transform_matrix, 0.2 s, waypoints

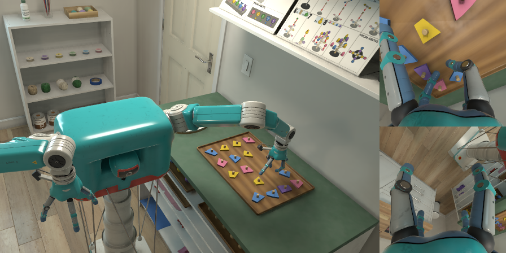R 341 -245 323, 0 0 -100, 0 100 0, 126, tips 0 -73 123, 72 0 123, 0 72 123, -72 0 123. L 253 684 77, -1 1 -100, -99 -16 0, 21, tips 0 17 123, 96 0 109, 0 -17 123, -93 0 111. Base. Camera 1044 -318 1094, -69 44 -57, 48 87 9
right matrix: -1.000 -0.003 0.000 0.341 -0.003 1.000 0.004 -0.245 0.000 0.004 -1.000 0.323; gripper: 0.126; thumb: 0.000 -0.073 0.123; index: 0.072 0.000 0.123; middle: 0.000 0.072 0.123; ring: -0.072 0.000 0.123
left matrix: 0.162 -0.987 -0.006 0.253 -0.987 -0.162 0.006 0.684 -0.007 0.005 -1.000 0.077; gripper: 0.021; thumb: 0.000 0.017 0.123; index: 0.096 0.000 0.109; middle: 0.000 -0.017 0.123; ring: -0.093 0.000 0.111
base: 0.000 0.000 0.000

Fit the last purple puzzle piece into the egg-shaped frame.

right matrix: -1.000 0.000 -0.001 0.341 0.000 1.000 0.000 -0.245 0.001 0.000 -1.000 0.323
left matrix: 0.248 -0.969 -0.004 0.331 -0.969 -0.248 0.006 0.696 -0.007 0.002 -1.000 0.061; index: 0.094 0.000 0.110; ring: -0.095 0.000 0.109
base: 0.000 0.000 -0.001
